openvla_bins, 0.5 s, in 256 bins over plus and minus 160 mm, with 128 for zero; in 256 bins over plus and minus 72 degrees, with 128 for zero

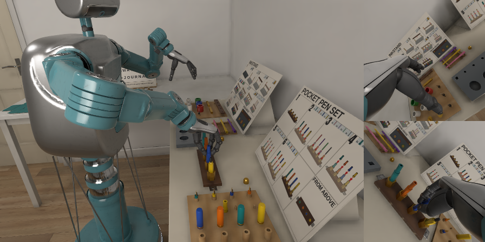R 85 103 796, 13 90 41, 95 -22 20, 4, tips 14 38 124, 23 52 124, 7 63 125. L 3 -215 1159, 7 91 40, -100 7 0, 96, tips 15 12 123, 21 -106 124, 4 -106 125. Base. Camera 492, -7 -91 -40

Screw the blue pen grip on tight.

129 128 129 135 223 169 0 128 130 127 129 130 129 129 127 127 128 128 128 128 128 128 255 128 128 128 128 128 128 128 128 128 128 128 128
